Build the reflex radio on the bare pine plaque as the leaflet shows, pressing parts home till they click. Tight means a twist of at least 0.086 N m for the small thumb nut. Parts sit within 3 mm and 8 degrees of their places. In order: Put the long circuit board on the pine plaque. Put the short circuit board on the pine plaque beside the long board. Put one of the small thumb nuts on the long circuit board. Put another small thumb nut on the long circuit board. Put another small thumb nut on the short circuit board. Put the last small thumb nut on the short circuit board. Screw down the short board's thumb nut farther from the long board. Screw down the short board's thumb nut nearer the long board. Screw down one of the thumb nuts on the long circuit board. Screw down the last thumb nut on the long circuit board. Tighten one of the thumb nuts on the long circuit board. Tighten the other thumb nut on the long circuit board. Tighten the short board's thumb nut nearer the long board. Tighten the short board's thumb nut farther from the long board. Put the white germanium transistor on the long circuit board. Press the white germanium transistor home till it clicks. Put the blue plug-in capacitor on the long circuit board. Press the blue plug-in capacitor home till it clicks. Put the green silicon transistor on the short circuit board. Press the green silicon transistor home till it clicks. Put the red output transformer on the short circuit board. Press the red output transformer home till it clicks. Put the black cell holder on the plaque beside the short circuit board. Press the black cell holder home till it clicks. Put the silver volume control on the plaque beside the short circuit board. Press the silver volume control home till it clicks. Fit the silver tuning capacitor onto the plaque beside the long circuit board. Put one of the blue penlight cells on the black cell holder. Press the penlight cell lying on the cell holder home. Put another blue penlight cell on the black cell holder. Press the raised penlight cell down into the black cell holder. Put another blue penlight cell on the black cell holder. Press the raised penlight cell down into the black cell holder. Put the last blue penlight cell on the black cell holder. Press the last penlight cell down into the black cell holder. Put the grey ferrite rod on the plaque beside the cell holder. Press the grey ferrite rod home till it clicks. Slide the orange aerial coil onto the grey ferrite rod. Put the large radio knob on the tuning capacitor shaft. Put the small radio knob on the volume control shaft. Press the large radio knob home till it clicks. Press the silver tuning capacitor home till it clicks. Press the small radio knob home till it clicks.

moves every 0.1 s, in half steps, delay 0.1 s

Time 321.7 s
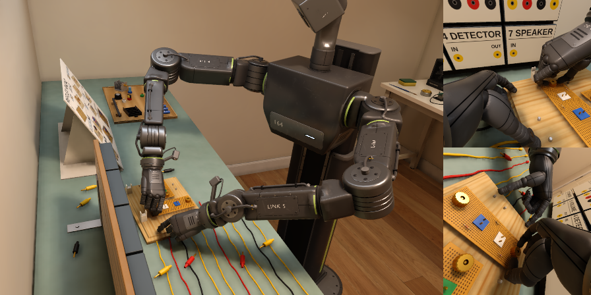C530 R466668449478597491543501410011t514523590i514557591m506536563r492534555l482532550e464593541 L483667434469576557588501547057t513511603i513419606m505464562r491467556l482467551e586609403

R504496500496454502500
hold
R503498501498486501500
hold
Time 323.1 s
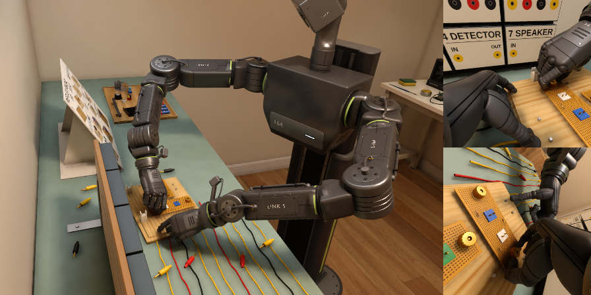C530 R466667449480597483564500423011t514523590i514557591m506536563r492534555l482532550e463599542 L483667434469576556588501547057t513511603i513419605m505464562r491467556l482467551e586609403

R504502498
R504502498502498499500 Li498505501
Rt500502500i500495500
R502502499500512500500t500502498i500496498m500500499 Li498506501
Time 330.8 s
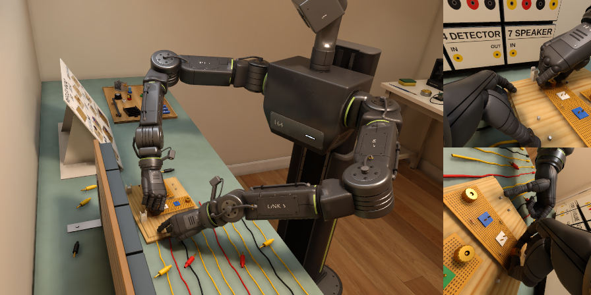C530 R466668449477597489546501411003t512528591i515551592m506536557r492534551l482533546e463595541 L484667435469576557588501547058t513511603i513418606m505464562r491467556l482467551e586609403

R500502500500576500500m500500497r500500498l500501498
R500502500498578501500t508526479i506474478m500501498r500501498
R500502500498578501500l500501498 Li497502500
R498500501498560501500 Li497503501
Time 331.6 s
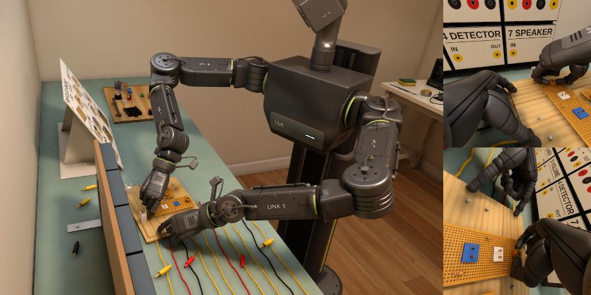C530 R467668449475597503487500401003t510528591i516551591m506538553r492535548l482535543e464597539 L484667435469576557588501547058t513511603i513418606m505464562r491467556l482467551e586608403

hold
hold
Rt511527478r500501500
hold
Rt510527479i505475480 Li498505501
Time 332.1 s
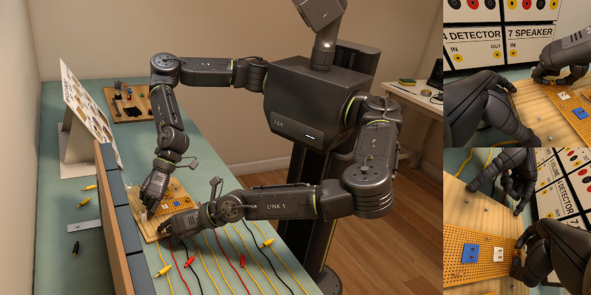C530 R466668449475597503487500401004t510528591i516551591m506538552r491535547l482535543e464597539 L483667435469576557588501547057t513511603i513418605m505464562r491467556l482467551e586608403

Rt506514492i502486493
Rt499500500i500499500r500499500
Rt500499500i500501500
Rt500499500i501502500
Rt501498499i500503500
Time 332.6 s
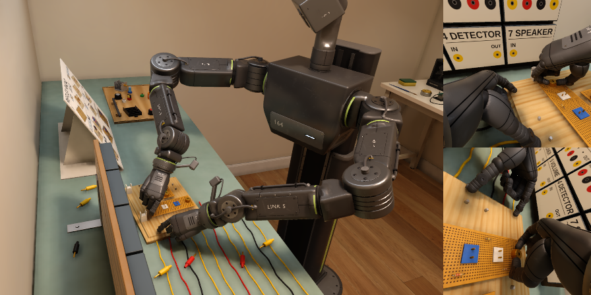C530 R466668449475597503487500401006t510526591i516551592m506538552r492535547l482535543e464597539 L484667434469576557588501547057t513511603i513419606m505464562r491467556l482467551e586608403

Rt500497500i500504500 Li497505500
Rt502495499i499506500m500499504r500499502l500499502
Rt503497500i499506500m500499505r500499505l500499504 Li497504500
Rt503499500i498505500l501498505
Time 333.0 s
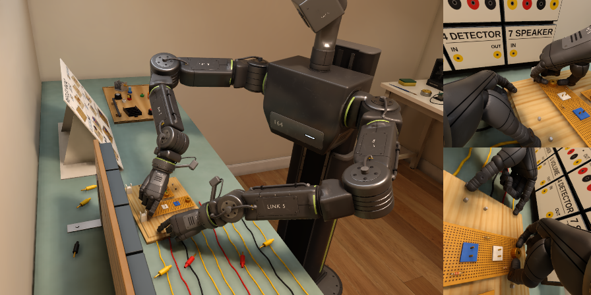C530 R466668449475597503486500401012t511522591i516556591m506537554r492534548l482534544e464597539 L483667434469576557588501547057t513511603i513419606m505464562r491467556l482467551e586609403

Ri498503500m500500505l500500502
R502488504t501501500i498502500m500500505r500500502l501499502 Li497505501
R504472509501500497500i500499500r500500502
R515464535497500486500t501500500i500497500l501499502
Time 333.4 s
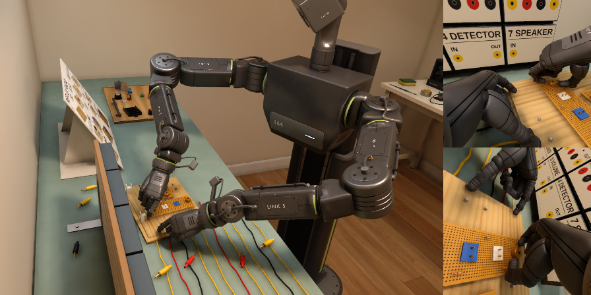C530 R466668449475597504486500401013t513522591i514560591m506537560r492534552l482533547e464597539 L483667434469576557588501547057t513511603i513419606m505464562r491467556l482467551e586609403

R528472571497500470500m500500501r500500502
R537486593495500462500l500500501
R537500598496500460500 Li497504500
R530512574496500469500
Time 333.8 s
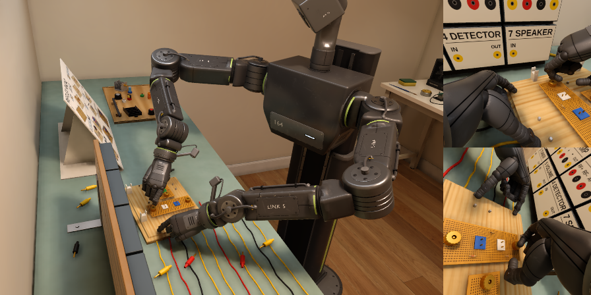C530 R470664458486599502486500401012t514522591i514557591m506537562r492534555l482532549e463595549 L483667434469576557588501547057t513511603i513419606m505464562r491467556l482467551e586609403

R520522546l500501501e506506539 Li498503500
R511524522e502502513
Re500502500
R503508501501500497500
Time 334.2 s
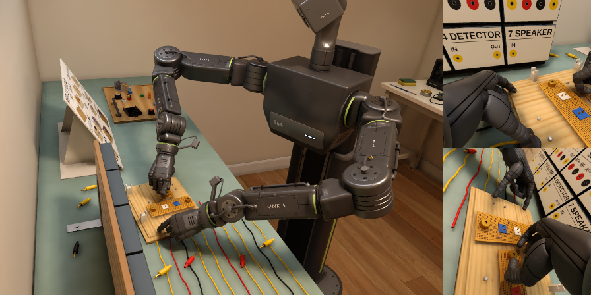C530 R474667467499600500486500401012t514522591i514557591m506537562r492534555l482533550e464596559 L483667435469576557588501547057t513511603i513419606m505464562r491467556l482467551e586608403

hold
R503500501
hold
hold
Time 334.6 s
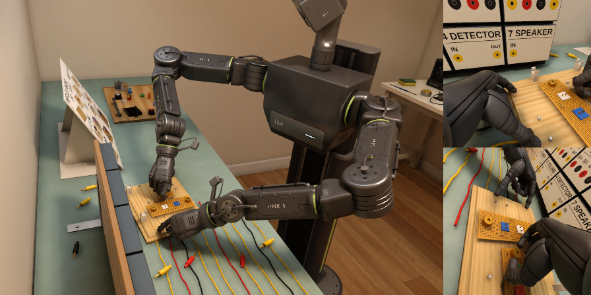C530 R474667467500600501486501401012t514522591i514557591m506537562r492534555l482533550e464596559 L483667434469576557588501547057t513511603i513419606m505464562r491467556l482467551e586608403

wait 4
R502502499t500502500i500498500
R501504497t500505500i500495501
hold
R502502499500504500500i500495500
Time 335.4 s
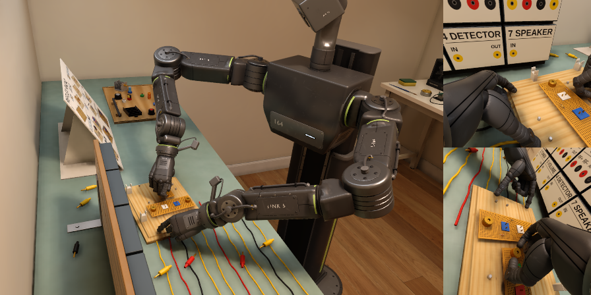C530 R474668467500600501486501401009t514524591i514555592m506537562r492534555l482533550e464596559 L483667435469576557588501547057t513511603i513419606m505464562r491467556l482467551e586608403

R502500499500524500500i501494500
R503500501500546500500t500502498i501494497l500500499
R501500502500564500500t502514492i504484490m500500498r500500498l500500498
R501500502498572501500t504523484i506477481m500500497
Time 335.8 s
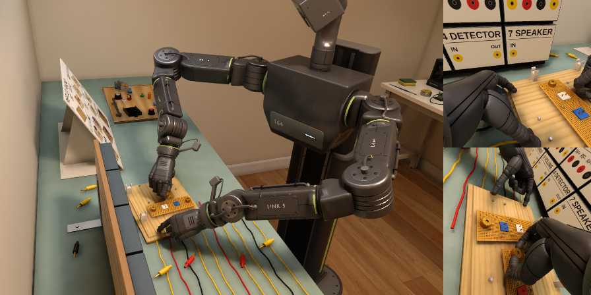C530 R474668467501600501477501403005t514526591i515551593m506537562r492534555l482533550e464597558 L483667434469576557588501547057t513511603i513419606m505464562r491467556l482467551e586608403

R501500502499576503500t504525482i506476478r500500497l501500498
R501500502499578503500t505527481i507474477m500500497l501500498e496514455
R503500501499578503500m500500497r500500498
R503500501498578501500r500500498l500500498e497504439
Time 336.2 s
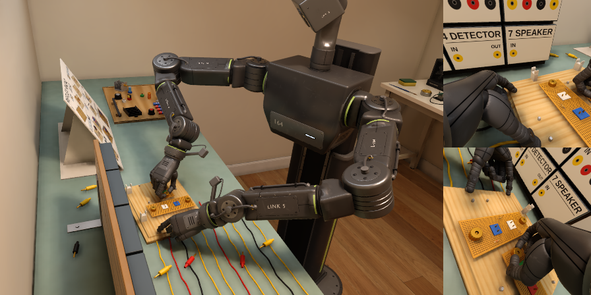C530 R474668467501600500437501422003t514528590i515552592m506537558r492534552l482533547e463601553 L483667435469576557588501547057t513511603i513419606m505464562r491467556l482467551e586609403

R502500499500578500500m500500497r500500498l500500498
R502500499500574500500e501482424
R500500500501554502500t505525481m500500498r500500498l500501498e500472437
R501500502501532502500m500500498r500501498
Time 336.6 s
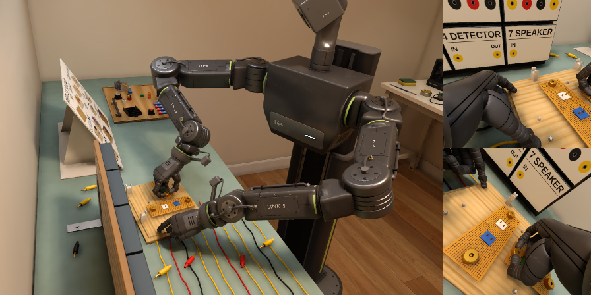C530 R474668467501600500411501454003t513529590i515552592m506537555r492534550l482533545e463600543 L483667434469576557588501547057t513511603i513419606m505464562r491467556l482467551e586608403

Rt506523483i506474479l500501498
Rt507525481i507472476m500501498r500501499
Rr500501499l500501499
Li497504500
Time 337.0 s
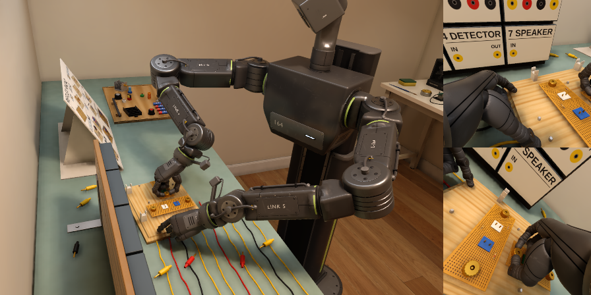C530 R474668467500600500407500462003t513529590i515552592m506538553r492535548l482534543e463598540 L483667434469576557588501547057t513511603i513419606m505464562r491467556l482467551e586609403

hold
Rt505521485i505476482
Rt502509496i502489495
Rt500499500i500501500
Rt500499500 Li497505501
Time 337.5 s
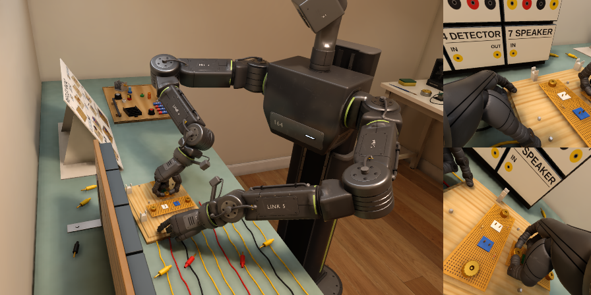C530 R474668467500600500407500462004t513528590i516551592m506538552r492535548l482535543e463598540 L483667434469576557588501547057t513511603i513419605m505464562r491467556l482467551e586609403

Rt500498500i499503500
Rt500498500i499503500
Rt500495500i499505500m500500501r500500501l500499501
Ri499503499m500499504
Rt501497500m500498506r500499505l500498504
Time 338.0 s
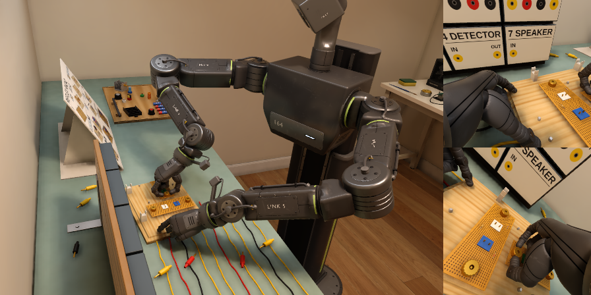C530 R474668467500600500407500463009t513525590i515555592m506538553r492535548l482535543e463598540 L483667434469576557588501547057t513511603i513419606m505464562r491467556l482467551e586609403

Ri500500499m500498506r500500504l500499503
R500498500500498500500i500499500m500500505r500499503 Li498504500
R500498500500482500500m500500504r500500502l500500501e500484509 Li498503500e496500502
R500498500500462500500l501500501
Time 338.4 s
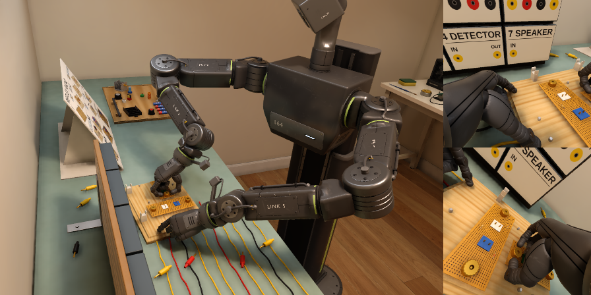C530 R474668467500600500408500462011t514522590i514557592m506536560r492534552l481533547e463598541 L483667434469576557588501547057t513511603i513419606m505464562r491467556l482467551e586609403

R500496500500438500500r500500503l501499503
R501496502500420500500r500500502l500500501e500484563 Li497503500
R501496502500410500500l500500501
R501496502500408500500l500500501
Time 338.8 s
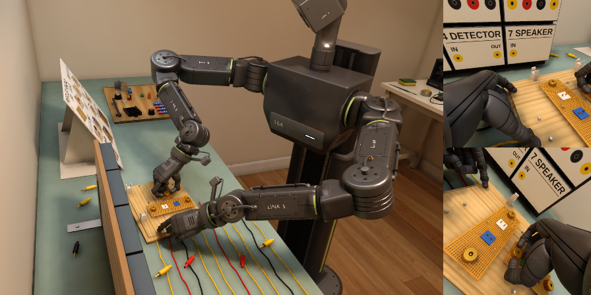C530 R474668467500600501421501439011t514522590i514556592m506536562r492534555l482533549e463596546 L483667434469576557588501547057t513511603i513419606m505464562r491467556l482467551e586609403

R500496500500418500500e503480547
R500496500497432499500r500499501
R500496500497454499500
Li498504501
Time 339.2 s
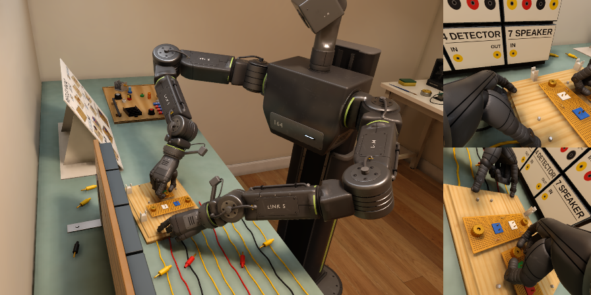C530 R474668467500600501456501410011t514522590i514556592m506536562r492534555l482533550e464593554 L483667435469576557588501547057t513511603i513419605m505464562r491467556l482467551e586609403

R502498499
hold
hold
hold
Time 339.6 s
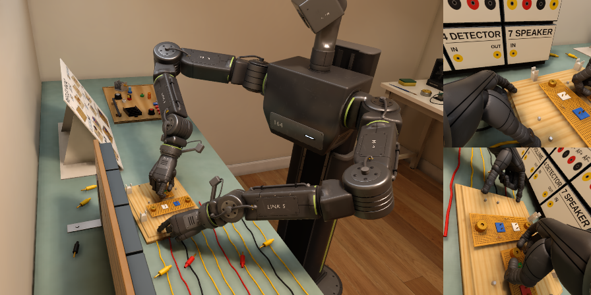C530 R474667467500600500466500406011t514522590i514556592m506536562r492533556l482533550e464592556 L483667435469576557588501547057t513511603i513419606m505464562r491467556l482467551e586609403

Li497503500
Li497502500
hold
Li497501499
Rt500502500i500497500
R502502499t500505500i500495500 Li497501499
Ri501495500
R502502499i501495500 Li497502500
R502502499500504500500i500500499
